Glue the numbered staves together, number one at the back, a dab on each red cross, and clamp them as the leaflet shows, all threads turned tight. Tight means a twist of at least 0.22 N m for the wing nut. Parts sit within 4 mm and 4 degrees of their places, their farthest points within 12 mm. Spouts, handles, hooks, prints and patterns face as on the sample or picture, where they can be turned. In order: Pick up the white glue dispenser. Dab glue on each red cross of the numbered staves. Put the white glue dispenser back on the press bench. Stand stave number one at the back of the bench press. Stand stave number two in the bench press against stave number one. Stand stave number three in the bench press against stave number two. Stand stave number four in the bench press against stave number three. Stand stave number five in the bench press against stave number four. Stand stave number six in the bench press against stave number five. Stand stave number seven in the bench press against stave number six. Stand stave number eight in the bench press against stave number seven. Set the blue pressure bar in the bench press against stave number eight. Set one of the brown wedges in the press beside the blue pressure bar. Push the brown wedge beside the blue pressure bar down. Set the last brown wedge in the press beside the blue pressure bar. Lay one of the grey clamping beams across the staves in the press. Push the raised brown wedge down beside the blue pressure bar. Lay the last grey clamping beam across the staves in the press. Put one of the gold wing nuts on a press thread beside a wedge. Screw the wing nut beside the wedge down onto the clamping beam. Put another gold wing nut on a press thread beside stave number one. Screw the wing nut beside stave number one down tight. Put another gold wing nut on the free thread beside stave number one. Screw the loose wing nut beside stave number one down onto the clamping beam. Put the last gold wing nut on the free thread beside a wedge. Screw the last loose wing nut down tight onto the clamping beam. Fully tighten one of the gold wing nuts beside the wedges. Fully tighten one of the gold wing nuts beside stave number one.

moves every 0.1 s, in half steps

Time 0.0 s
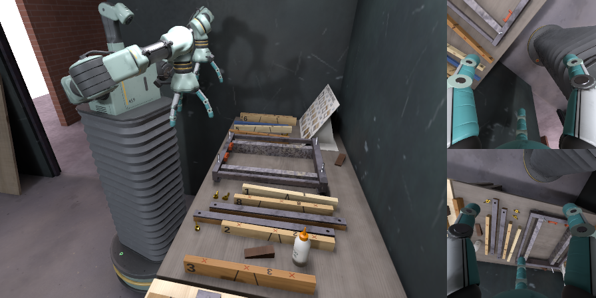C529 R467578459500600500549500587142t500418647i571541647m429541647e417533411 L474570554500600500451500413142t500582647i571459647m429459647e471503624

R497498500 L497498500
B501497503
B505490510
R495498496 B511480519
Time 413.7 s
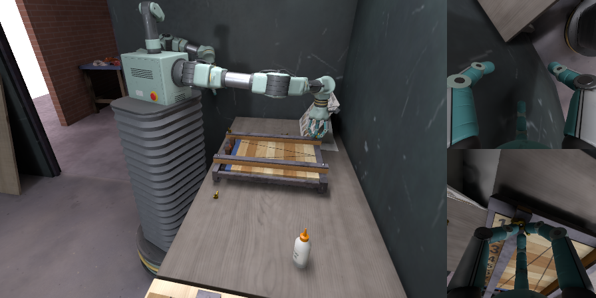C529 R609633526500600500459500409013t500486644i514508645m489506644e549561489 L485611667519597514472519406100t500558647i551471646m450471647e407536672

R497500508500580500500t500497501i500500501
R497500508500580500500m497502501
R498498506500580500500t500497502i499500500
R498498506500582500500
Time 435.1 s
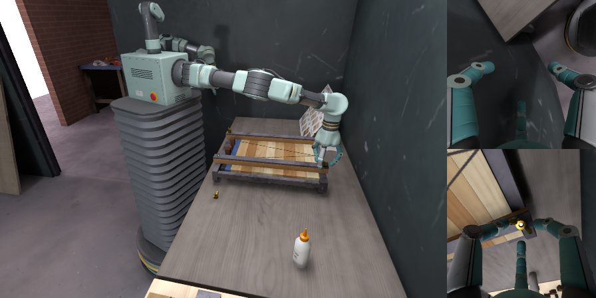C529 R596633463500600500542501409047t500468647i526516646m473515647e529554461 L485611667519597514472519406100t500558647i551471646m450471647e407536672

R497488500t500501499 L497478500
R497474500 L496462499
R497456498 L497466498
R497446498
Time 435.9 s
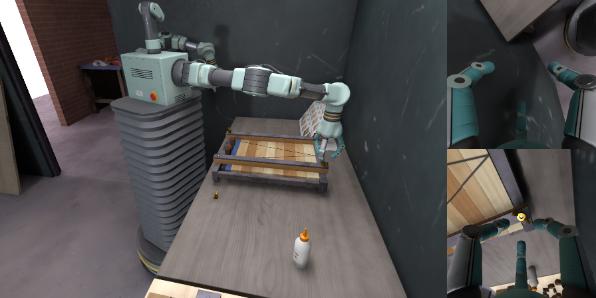C529 R596625463500600500542501409046t500469646i526516646m473515647e527551460 L485606667519597514472519406100t500558647i551471646m450471647e406533672

hold
B500501497
B499503489
B497507478
B496511466
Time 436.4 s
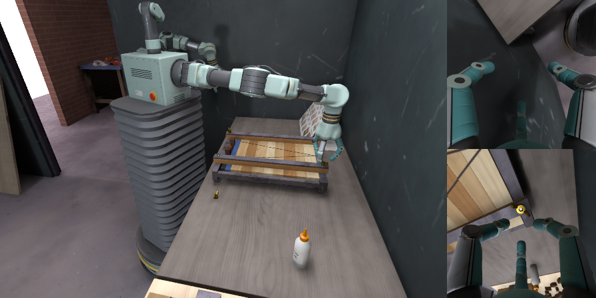C529 R593625458499600500539501408046t500469646i526516646m473515647e523551457 L488607665519597514469519407100t500558647i551471646m450471647e408533672

B495514455
B494517445
B493520437
B493522430
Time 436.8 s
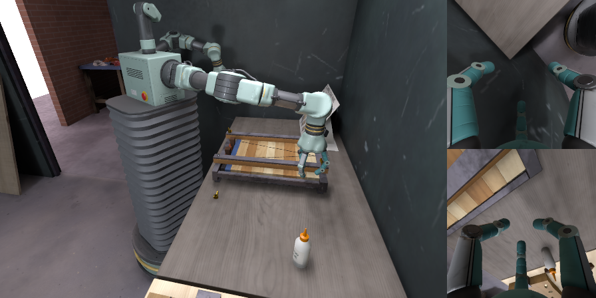C529 R568625433500600501524501403046t500469646i526516646m473515647e499550443 L498606654522597510455519413100t500558647i551471646m450471647e420533674

B492524426
B492525423
B492525421
B492524421
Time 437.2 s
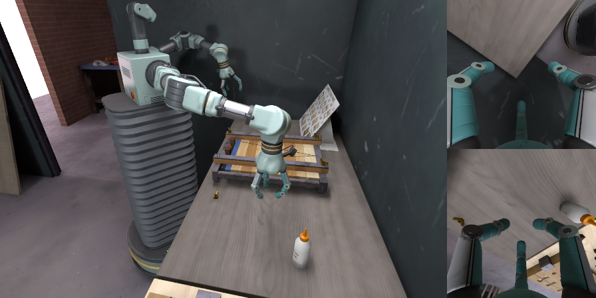C529 R527625405500600501502501400046t500469646i526516646m473515647e463551430 L509606637523597505436519425100t500558647i551471646m450471647e438533673

B492523425
B493522430
B493521435
B494518443
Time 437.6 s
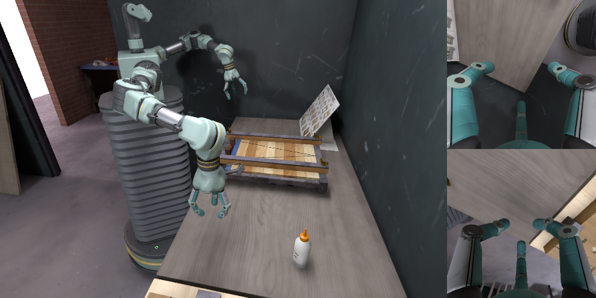C529 R484625387500600501480501402046t500469646i526516646m473515647e427551426 L516606618524597500422519440100t500558647i551471646m450471647e455533668

B495515452
B496511463
B497508474
B498504487
